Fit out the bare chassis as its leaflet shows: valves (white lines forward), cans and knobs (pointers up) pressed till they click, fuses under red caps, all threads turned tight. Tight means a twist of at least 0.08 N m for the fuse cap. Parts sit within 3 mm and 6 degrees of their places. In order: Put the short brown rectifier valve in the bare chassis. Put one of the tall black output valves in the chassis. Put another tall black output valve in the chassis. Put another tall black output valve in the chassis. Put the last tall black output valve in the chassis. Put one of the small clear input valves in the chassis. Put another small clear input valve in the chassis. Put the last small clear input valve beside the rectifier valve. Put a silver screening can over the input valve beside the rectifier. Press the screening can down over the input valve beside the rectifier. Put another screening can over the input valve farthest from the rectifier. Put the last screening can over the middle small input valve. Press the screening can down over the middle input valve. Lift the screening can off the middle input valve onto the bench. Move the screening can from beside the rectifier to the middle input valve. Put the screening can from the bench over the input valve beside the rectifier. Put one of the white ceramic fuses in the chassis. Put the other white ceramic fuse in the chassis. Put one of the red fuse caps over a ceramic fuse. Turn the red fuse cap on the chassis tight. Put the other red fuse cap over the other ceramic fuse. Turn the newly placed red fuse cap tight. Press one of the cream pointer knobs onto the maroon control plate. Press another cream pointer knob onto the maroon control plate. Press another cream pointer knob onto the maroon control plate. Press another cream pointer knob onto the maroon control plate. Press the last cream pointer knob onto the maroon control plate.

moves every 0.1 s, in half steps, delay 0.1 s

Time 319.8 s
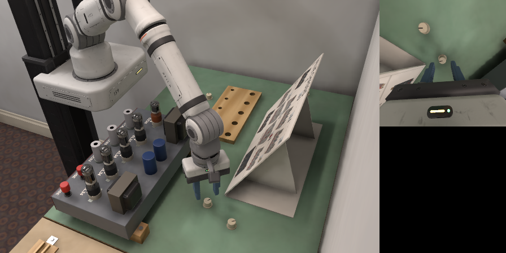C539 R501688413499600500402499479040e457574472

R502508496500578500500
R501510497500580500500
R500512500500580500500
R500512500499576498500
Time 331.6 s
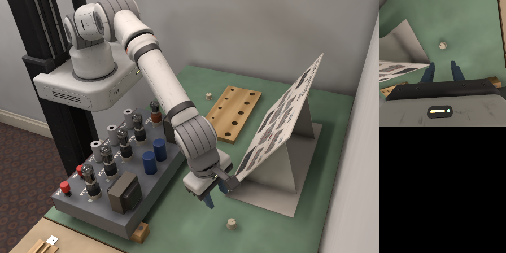C539 R511677397512599510435515425040e455588463

R535562492478470521500
R518540496487482513500
R506526499494492506500
R500512500
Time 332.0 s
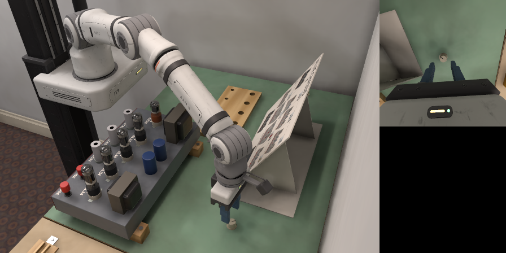C539 R516687396500600500447500415040e462597464

hold
hold
hold
hold
hold
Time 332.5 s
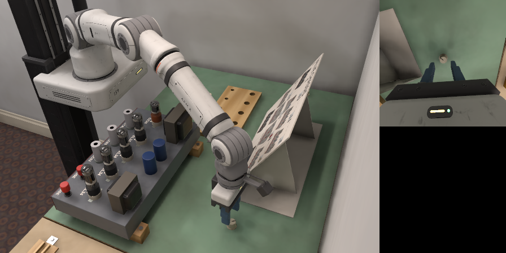C539 R516688396500600500447500415040e462597465

R497484499500506500500
R496466500500512500500
R490436504500528500500
R483414510500546500500
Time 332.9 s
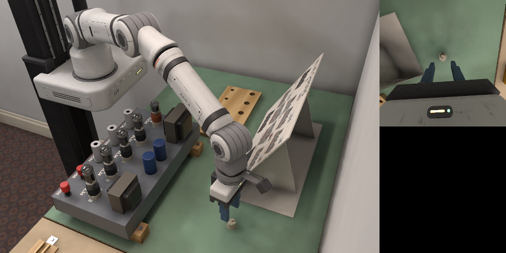C539 R515681396500600500439500421040e461592465

R470400516500564500500
R458398523500576500500
R447406528500584500500
R440416532500586500500
